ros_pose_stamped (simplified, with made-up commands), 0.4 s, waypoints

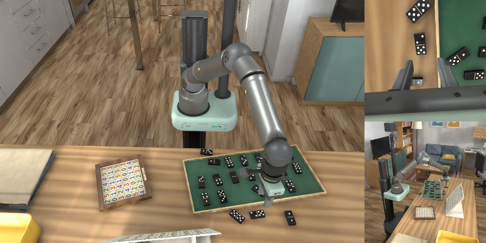R 610 257 91, 0 0 -100, -98 -21 0, 41. Base. Camera 1161 41 912, -75 -7 -66, -7 100 -3
pose: {position: {x: 0.6100, y: 0.2568, z: 0.0908}, orientation: {x: 0.778, y: -0.628, z: 0.001, w: 0.002}}
gripper: {position: 0.0408}
base: {forward: 0.0000, left: 0.0000, turn_left: 0.000}

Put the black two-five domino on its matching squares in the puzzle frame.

pose: {position: {x: 0.6227, y: 0.2447, z: 0.0260}, orientation: {x: 0.778, y: -0.628, z: 0.000, w: -0.002}}
base: {forward: 0.0000, left: -0.0001, turn_left: 0.000}
